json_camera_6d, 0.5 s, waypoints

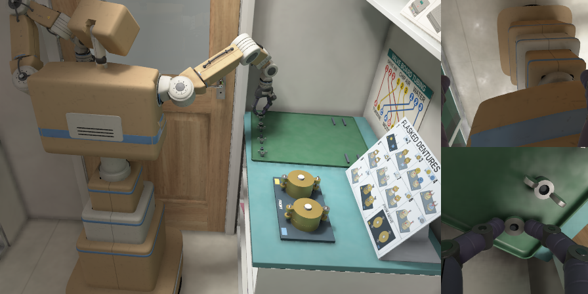R 191 -167 1782, -8 77 63, -89 22 -39, 18, tips 0 -18 146, 0 17 147. L -544 -224 1548, -4 82 57, 100 8 -3, 126, tips 0 75 146, 0 -74 147. Base. Camera 895, 4 -82 -57
{"right": {"position": [0.191, -0.167, 1.782], "rotation": [0.439, 0.596, -0.672, -0.895, 0.221, -0.388], "gripper": 0.018, "thumb": [0.000, -0.018, 0.146], "index": [0.000, 0.017, 0.147]}, "left": {"position": [-0.544, -0.224, 1.548], "rotation": [0.069, -0.567, 0.821, 0.997, 0.075, -0.032], "gripper": 0.126, "thumb": [0.000, 0.075, 0.146], "index": [0.000, -0.074, 0.147]}, "base": [0.000, 0.000, 0.000]}

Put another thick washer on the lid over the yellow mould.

{"right": {"position": [0.192, -0.184, 1.770], "rotation": [0.439, 0.596, -0.673, -0.895, 0.220, -0.388], "gripper": 0.001, "thumb": [0.000, -0.010, 0.144], "index": [0.000, 0.007, 0.143]}, "left": {"position": [-0.545, -0.224, 1.548], "rotation": [0.069, -0.567, 0.821, 0.997, 0.074, -0.032], "gripper": 0.126, "thumb": [0.000, 0.075, 0.146], "index": [0.000, -0.074, 0.147]}, "base": [0.001, 0.000, 0.000]}
